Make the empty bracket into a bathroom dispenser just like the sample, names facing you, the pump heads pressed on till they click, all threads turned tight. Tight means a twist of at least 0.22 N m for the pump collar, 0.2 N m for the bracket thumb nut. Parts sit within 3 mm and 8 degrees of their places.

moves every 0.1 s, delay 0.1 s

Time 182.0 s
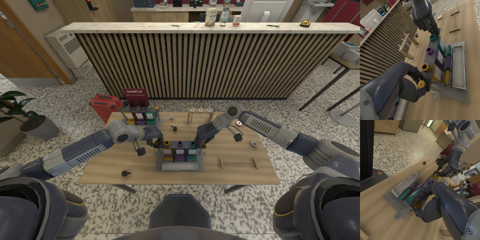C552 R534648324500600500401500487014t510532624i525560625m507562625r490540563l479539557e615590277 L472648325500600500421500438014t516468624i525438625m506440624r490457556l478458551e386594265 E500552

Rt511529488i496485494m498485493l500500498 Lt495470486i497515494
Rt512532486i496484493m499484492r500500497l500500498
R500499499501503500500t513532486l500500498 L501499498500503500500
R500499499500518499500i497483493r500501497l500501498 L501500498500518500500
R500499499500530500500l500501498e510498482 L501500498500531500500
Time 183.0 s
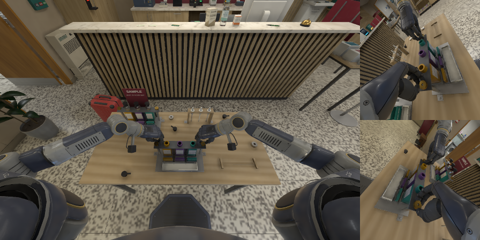C552 R534648323499600499402499521011t508534623i524561626m505558624r490542557l478541552e618590270 L472648325500600501406501466000t504450616i525442624m507443624r490457556l478458551e385588270 E500552

R499499498501503499500t518531486i496479491r500501499 Lt512488495m499513494
R500499498500518499500 Lt510496499i497509496m500508496r500501502l500501501
R500499497500531499500 L497500495499499501500t508512505i499498499m500497499r500502505l501501503
R499499497500523500500t519531485 L497500495499497501500t506524507i500491500m499490501r500504507l501502507
Rt518530486i497477491m500493497 L497501494499494500500t507527508i500490501m500489502r500502508l501501505
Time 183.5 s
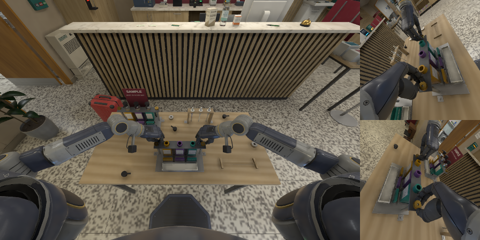C552 R535648324500600500412500547008t510535623i523562626m505554622r490542556l478542551e620591265 L472647325500600501406500465000t505450617i523440625m506442624r490458559l478459553e385587270 E500552

R497498494i497477490m500499500 L497502493499481501500t509530508i500491501m500492502l500501503e503522482
L496504493498465501500t512532507i500496500l500500502e509537474
Rt518529486i496475489 L495505492498457500500t515534507i500499500e516544473
L497506493499454500500t519532505i500501500r500500501l500500502
L499502499501463499500t512513502
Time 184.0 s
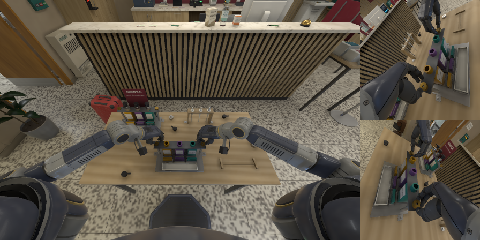C552 R535648325500600500413500550007t510535623i522563626m505552621r490542556l478542551e620591265 L472648323500600499437499423036t515482624i524431625m506432626r490460565l478461558e392606259 E500552

Rt520530485i498476489m500501500 L498499501501482500500t499493500m500499500
L498499500t494486500
Lt494487499
Rt505526487i505483494m501496497 Ll501500501
hold
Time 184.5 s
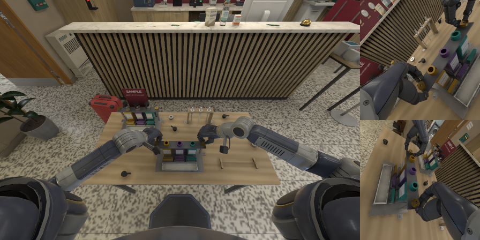C552 R535648325500600501414500550003t514538623i516561624m505551621r490542556l478542551e619590265 L471648324500600500457500410030t516477625i524432625m506431625r490460566l478461559e395610257 E500552

L497499497
R493499490499499500500t507523489i501480493m500495498 L496499496
L497499495
hold
hold
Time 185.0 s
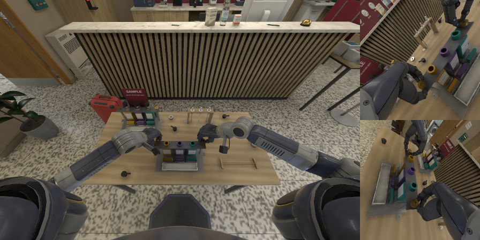C552 R535647326500600502414499552000t512542621i522561626m507551620r490542556l478542551e620591265 L471648323500600500457500410029t516475624i524432625m506431625r490460566l479461560e394610256 E500552

hold
R494499488
Rt507519492i498483494m499496499l500500501 Lt499496500i500504500m500505500
R494499488498497500500t505506498i500493497m500504502r500499502 L499499498500501500500
R494499488498496500500t504489502i501504499m501514504r500498505l500499504 L499499498500502500500i500505500m500505500
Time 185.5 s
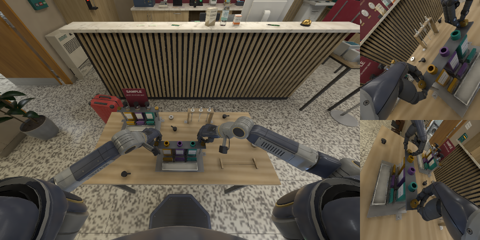C552 R535647325500600502414499551000t511542621i523561626m506551621r490542556l478542551e620591265 L471648323500600500457500410025t515474624i524433625m506433626r490460566l479461560e394610256 E500552

R495500489498496500500t504483503i501508499m500516504r500498509l501498505 L499499498500502500500t500496500i500505500m500505500
R496500490499487500500t507482504i501507500m500513503 L499499498501502500500i501500500m500506500
R498500494500472500500t510487502 L499500498500502500500t500496500m500501499
R500500501500462499500t503495500i500501500r500500502l500500502 L499500498500504500500t500496500i500500499
R500501502499454500500t500501500 L500501499500516500500t500496500
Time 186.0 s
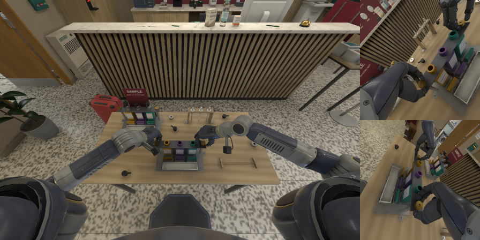C552 R534647324500600500403500523032t516522625i524569626m507568625r490540565l479540557e619588273 L471647324500600500453500412019t515469624i525434626m506435627r490460566l479461560e394608258 E500552

R500500500500449500500t498503500l500500502 L500501499499530500500t501496499i499505499m500506498
R499499499500447500500e473493543 L500500498499536500500t502484494i498511497m500511496r500500498l500500498
R499499498500449500500 L500500498500536499500t502473488i497517495m499516494r500500497
R500499498500467500500t500501500 L500499497500523499500t502469486i497518494m499517493l501500497
R500499498500488500500l501499501 L501499497500509499500t499470486m500515493r500500497l501500497
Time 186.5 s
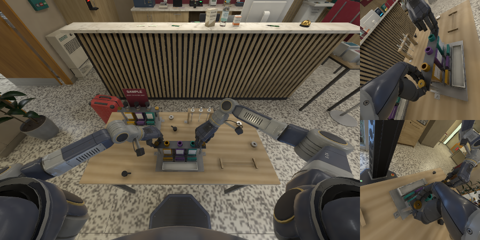C552 R534648324499600500423500437029t515524624i524569625m506568625r490540566l478540559e606586291 L471648324500600500414500449014t519466624i524435625m505439625r490460564l479461558e386591266 E500552

Li497519494m500513494r500500497
Lt497471486r500500497l500500498
R501500499 Lr500500497l500500498
hold
Rt500505500i500496500m500495500 L501499497500508501500t496471486r500499497l500499498
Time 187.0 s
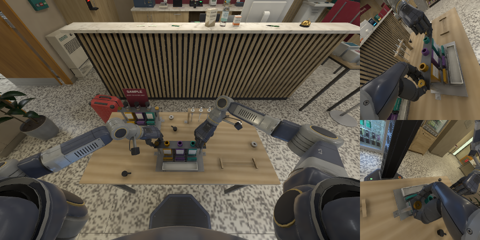C552 R534648324500600500426500433028t515525624i524569625m506568625r490540566l479539560e606586292 L471648324500600500412500452013t519465624i523435626m505440625r490460560l479460554e386591266 E500552

R501500499500501500500 L501499497500524501500
R501500499500502500500t500505500i500496500m500494500 L502499497500529500500
R501500499500503500500t500505500i500496500m500494500 L502499496499518499500t493472487i498519493r500499498l500499498
R500499498501503500500t500500499i500496501m500499500
R501499498501502500500t501510497i499496499m499495498r500500499l500500499 Lt489472486m502510495r500499499
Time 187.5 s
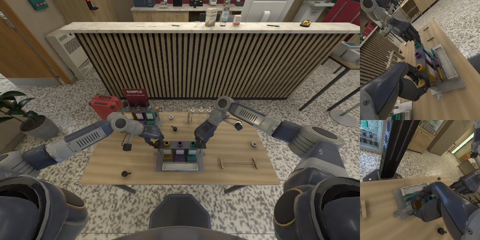C552 R534648323500600500423500436019t515529625i524564626m507563626r490540566l479539560e607587290 L471648324501600500402501480012t523465623i523434626m504442624r490459557l478459551e387588271 E500552

R501500498500509500500t502523491i498490496m499490494r500500497l500500498e505499496 L502499495500501501500
R501500498500523500500t504534486i497485494m499484492l501500497 Lt487472486r499498499
R500499498500534500500t503527489i498488495m500488494r500500497
R500498498500537500500t506529488i498486495m500487494r500500497l501501497e519504471 Lt486471486m501509496
R500498498500530501500t508530487m499486494r500500497
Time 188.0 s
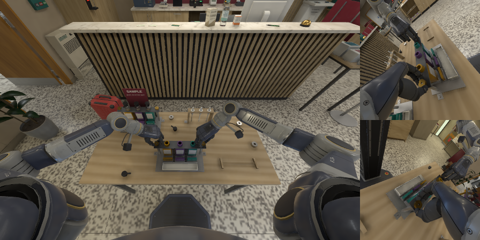C552 R535648323500600500403500476014t510533623i524562624m507562625r490540562l479539556e614588280 L471648325500600501402500479012t523465623i524434626m505441625r490457556l478459551e386588271 E500552

R499498499501515501500t511530487m499485493r500500497l500500498
Rr500500497l500500498
R500498499500501500500
Rt514530487r500501497l500501498
hold
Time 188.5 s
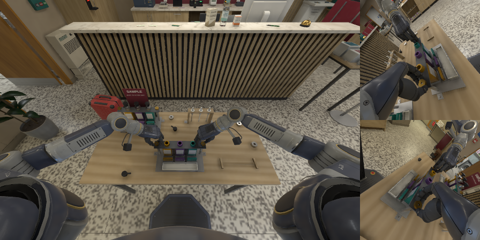C552 R535648323500600500401499490013t509533623i524561624m507562625r490540558l479540553e616589276 L471648324500600501402500479012t522465623i524434626m505441625r490457556l478459551e386588271 E500552

Rt515530487l500501498
hold
R500498497t516530486i497487495r499501499l500501499
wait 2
R499498497500518500500t516531486r500502499e507497490
R499497497500532500500
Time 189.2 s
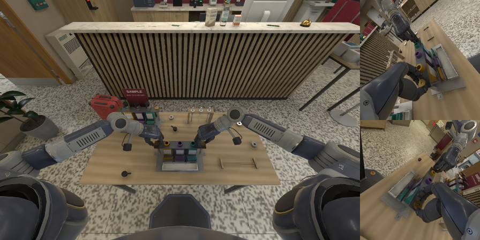C552 R535648324500600500400500500013t510533623i524562625m507560624r490542556l478542551e617588274 L471648324500600501402500479012t522465623i524434626m505441625r490457556l478459551e386588271 E500552

R499497495500523500500t517531486i497485494m498488494
R499497495500509501500
Rt520530486i496484494m499489495
R498497496500501500500
Rt521530485i495483493m500491496
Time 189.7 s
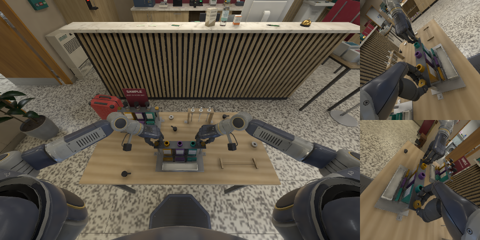C552 R535648324500600500402500520011t509534623i525563625m506558623r490543556l478542551e619588270 L471648324500600501402500479012t522465623i524434626m505441625r490457556l478459551e386588271 E500552

hold
R499498494500503500500
R498498492499513500500m500499500
R497497492499522500500i498480492m501504502
R496497491499516501500t516527487i498481493m500498499
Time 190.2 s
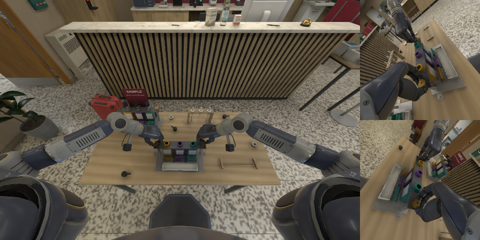C552 R535648324501600501407500538006t512536622i523564625m505552621r490543556l478542551e620588267 L471648324500600501402500479012t522465624i524435626m505441625r490457556l478459551e386588270 E500552

hold
hold
Rt519526487i497480492m500499500
Rt512520492i497485494 Lt491477490i499514495m501506497
Rt505507498i499495499 L502498494t495492498i500505499m500502499
R496496492t500499500i500501500m500501500 Lt500501500i500499500m500499500
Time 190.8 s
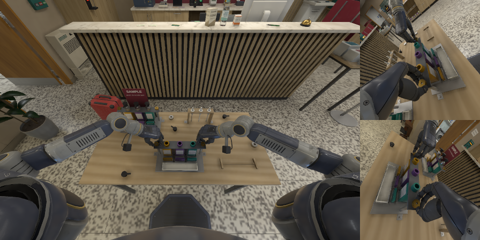C552 R535648324500600501409499542006t510536622i523564625m505550620r490543556l478542551e620588266 L471648324500600501402500479013t523466624i525434626m505441625r490457556l478459551e386588270 E500552

Rt501498500i501502500m500502500 L502497494t500502500i499498500m500498500
R497495493t502497500i500503500m500504500e500495505 L501496494t499503500i499496500m500497500
R497491493t502497500i500504500m500505500 L501492494t499504500i499496500m500495500
R497487493t505491501i500507500m500514503r500498504l500499504 L501487495t495508500i500495499m501492499r500502504l500500503
R496485494i500504500m501517503r500499504l500499503 L500485498t494506500i500499499m501492499r500501504l500501503
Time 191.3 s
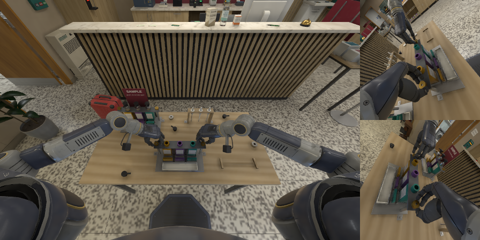C552 R534644323499600500409499542018t511531623i524570625m505557621r490542556l478541552e621586268 L471644323500600500402500481024t522471624i523429626m505435625r490458556l478459551e386587272 E500552

R499486499t503494501i500499500m501512503r500498507l501498506 L499487499t494504500i500502500m502495500r500502507l501502506
R500491500t502498501i500497500m501505502l500499503 L499492500l500501504
R500495501t501499501i500498500r500500504l500500503 L500496500m501501500r500500504l500500503
Rr500500502l500500502 L501497500t499501500m500501500r500500502l500500502
Rr500500502 Lr500500502
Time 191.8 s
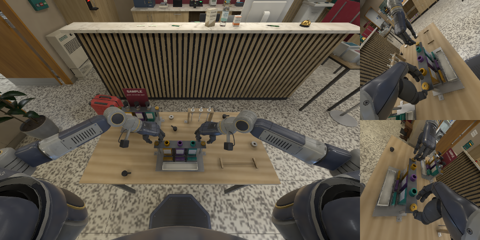C552 R534640324499600500409500542030t515524624i524569625m506569625r490541564l478540557e622584269 L471640324500600500402500481030t516475624i523431626m507430625r490459564l478460558e385585273 E500552

hold
Rr500500502l501500501 Lr500500502l501500501
hold
L500500499
L501500500l500501501
R500501500 L502500501
hold
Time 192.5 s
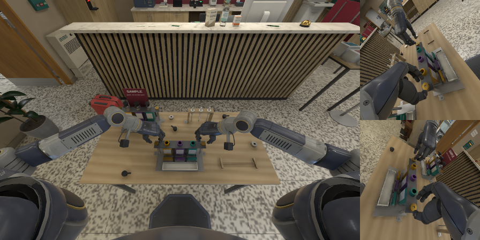C552 R534640324500600500409500542030t514524624i524569625m506569625r490541566l479540559e622584269 L472640324500600500402500481030t516476624i523431626m506430625r490459566l479461560e386585273 E500552

hold
hold
R499489503500503500500t501501500
R498478511500507500500t501506499i500498500m500498500r500500499
R496474526500514500500t500501500i500501500m500501500r500499500
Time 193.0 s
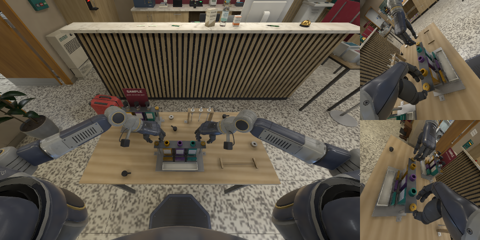C552 R534637326499600500411500545029t515525624i524569625m506569625r490541566l479540559e621582271 L472640324500600500402500481030t516476624i523431626m506430625r490459566l478461560e386585274 E500552

R494475541500521500500i500499500m500499500e489485530 L500500499
R492481549500526500500e483485536
R492487554500529500500t500499500
R492492556501530500500
R491496556501530499500m500501500e468496538
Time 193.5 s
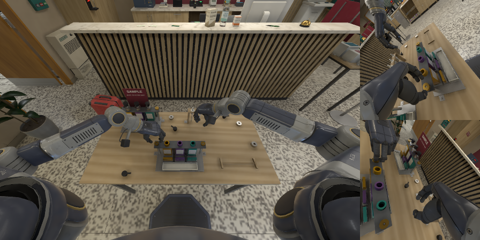C552 R531627351499600499439500580027t515525624i523568625m506568625r490540566l479540559e612577289 L472641324500600500402500481030t516476624i523431626m506430625r490459566l478461560e386585273 E500552

R491502556501530499500e463498537
R492507555501530500500e460499534
R493514551501527500500
R494518544501523499500
R496519528501516499500
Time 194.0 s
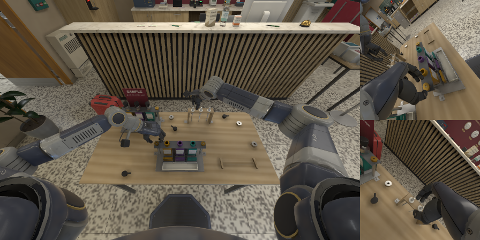C552 R526631381499600499489501599028t515525624i523568625m506569625r490540566l479540559e590577307 L472641324500600500402500481030t516476624i523431626m506430625r490459566l478461560e386585273 E500552

R499517512501508500500
R501512503501503500500
R502506500
hold
hold
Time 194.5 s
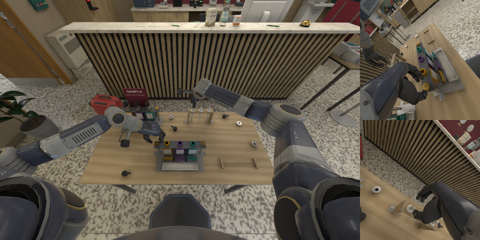C552 R525637387500600500500500600028t515525624i523568625m506569625r490540566l479540559e586580308 L472640324500600500402500481030t516476624i523431626m506430625r490459566l478461560e386585273 E500552

hold
R500510498
R500520498e496507500
R500523498e495508500
R501520499
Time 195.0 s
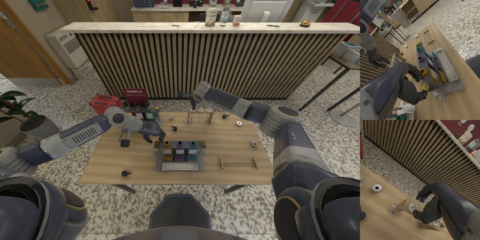C552 R525643386500600500501500600028t515525624i523568625m506569625r490540566l479540559e585582308 L472640324500600500402500481030t516476624i523431626m506430625r490459566l478461560e386585273 E500552

R501511499
hold
hold
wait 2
Rt500505500i500496500m500495500
R500500499
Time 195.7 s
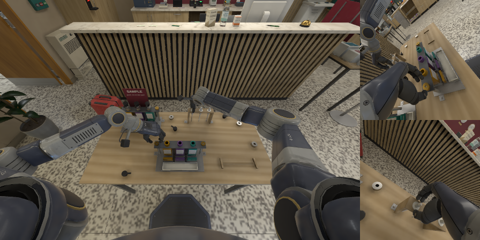C552 R525647386500600500500500600028t515525624i523568625m506569625r490540566l479540559e585584307 L472640324500600500402500481030t516476624i523431626m506430625r490459566l478461560e386585273 E500552

Ri500496500
Rt500504500i500496500m500495500
Rt500504500i500496500m500495500
Rt500504500i500496500
Rt500504500i500495500m500495500
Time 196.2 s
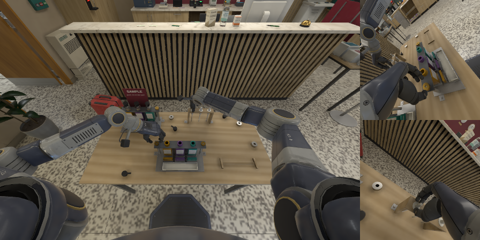C552 R525647386500600500500500600013t515533624i524561625m506561625r490540566l479540559e585584307 L472640324500600500402500481030t516476624i523431626m506430625r490459566l478461560e386585273 E500552

Rt500499500i500495500m501500500
Ri500495500
Ri500495500m500500499
Ri500495500
Rt500504499i500499499m499498499
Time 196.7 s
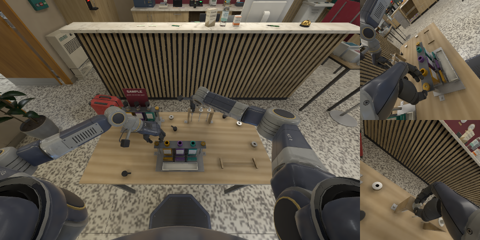C552 R525647386500600500500500600011t515532624i524555626m507560625r490540566l479540559e585584307 L472640324500600500402500481030t516476624i523431626m506430625r490459566l478461560e386585273 E500552

Rt501508498i499497498m500496499r500501498l500500499
Rt501511498i499496498m500496499r500500497l500500497
Rt501509498m500497499
Ri498493497m500498499r500500497
Rt501507498i497490497m500497499r500500497l501501498
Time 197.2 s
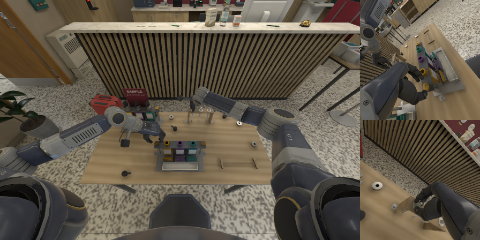C552 R525647386500600500500500600005t515536624i525557626m506556624r490540563l479540556e585584308 L472640324500600500402500481030t516476624i523431626m506430625r490459566l478461560e386585273 E500552

Rt502507498l501501498
Ri498491497r500500497l501501498
R501492499l500500498
R501479499
R501463499r500501497l500500498
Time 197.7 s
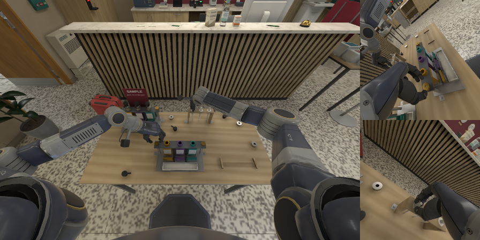C552 R525645386500600500500500600004t515536624i524554626m506555624r490540559l479541554e585582308 L472640324500600500402500481030t516476624i523431626m506430625r490459566l478461560e386585273 E500552

R501449499e505474505
R500441498e505468505
R500437498t502509497r499501499l500501499e503469504
R497442487500497500500t502510497m499497499e504473502
R490452470500493500500t503511496i498493497r500501499e510480497
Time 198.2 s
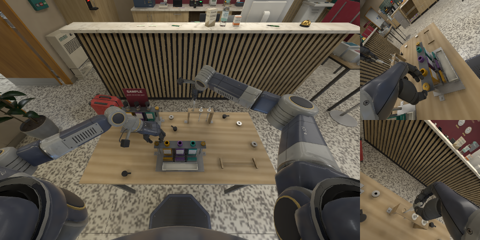C552 R525615386500600501500499600004t514536624i524554625m506555624r490541557l479541552e589567309 L472640324500600500402500481030t516476624i523431626m506430625r490459566l478461560e386585273 E500552

R486464455501490500500t503511497i498492497m500496499r500502499e514485494
R483476446501487500500e516491492 Le500498503
R481485441501486500500e514496492
R481491440501486501500e513499492
R480497439501486501500e510503494
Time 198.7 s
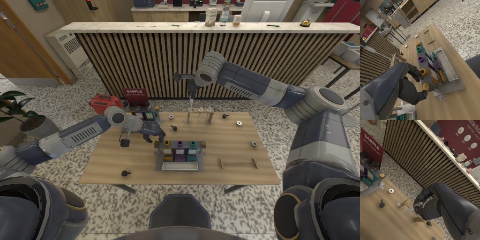C552 R516600359499600504478496597003t515536624i524554626m507554624r490543556l478542551e597562305 L472640324500600500402500481030t516476624i523431626m506430625r490459566l478461560e386584274 E500552

R480502439501485501500e505503496
R481508441501486500500
R482515445501487501500
R485519456500489501500
R491519474500494500500e497509502
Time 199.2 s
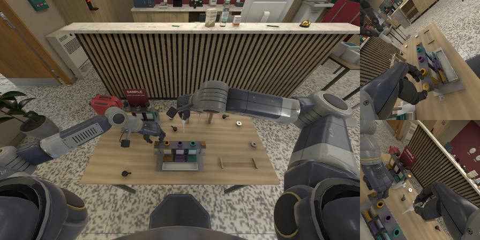C552 R506605329497600506454493588003t515536624i524554626m507554624r490543556l478542551e598567304 L472641324500600500402500481030t516476624i523431626m506430625r490459566l478461560e386585274 E500552

R496515488499497500500
R499508495
hold
hold
hold
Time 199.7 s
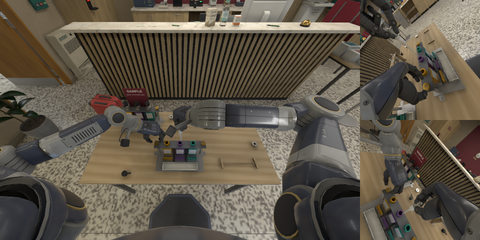C552 R504609324497600505450494586003t515536624i524554626m507554624r490543556l478542551e597568304 L472640324500600500402500481030t516476624i523431626m506430625r490459566l478461560e386584274 E500552

R499504498500500502500
R498508497
R499507498
R500506499500500501500m499496497
R501504499
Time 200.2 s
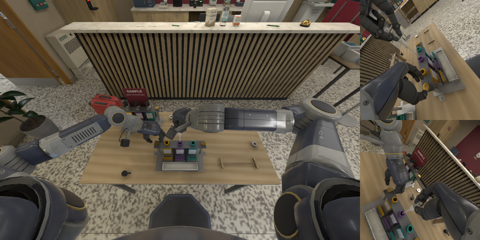C552 R503612324495600505450493586003t515536624i524554626m506554624r490543556l478542551e598571304 L472640324500600500402500481030t516476624i523431626m506430625r490459566l478461560e386584274 E500552

R501502499
R500501499
hold
Rt502511496m500498499
hold
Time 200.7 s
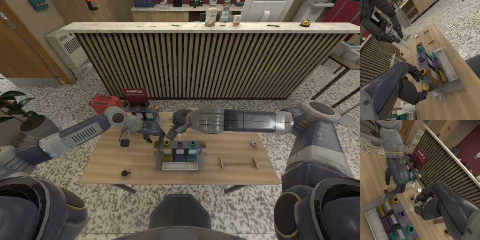C552 R503613324494600505450493587003t515536624i524554626m506554623r490543556l478542551e598572303 L472640324500600500402500481030t516476624i523431626m506430625r490459566l478461560e386584274 E500552

R501501499
R501510499
R501520500499500501500e504511495
R501525500e504512494
R501526499
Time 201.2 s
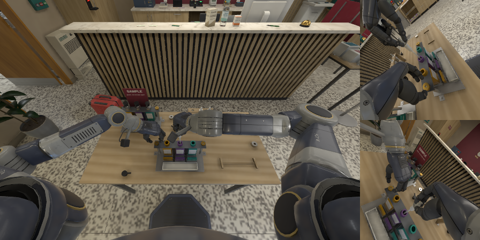C552 R503621324494600504450493587003t515536624i524554626m506554623r490543556l478542551e599576302 L472640324500600500402500481030t516476624i523431626m506430625r490459566l478461560e386584274 E500552

R501527499
R501527499
R500527499
R500526498e500513495
R500524498e500512495
